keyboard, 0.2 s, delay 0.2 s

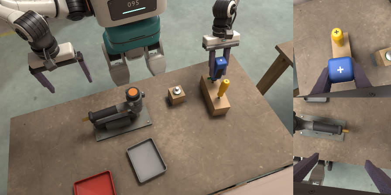R -313 587 412, 0 100 0, -95 0 -30, 128. L 262 699 521, 7 91 -40, -99 0 -16, 42. Camera 854, -5 86 50, 100 6 0

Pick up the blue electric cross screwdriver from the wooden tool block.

L> a1 r38 x10
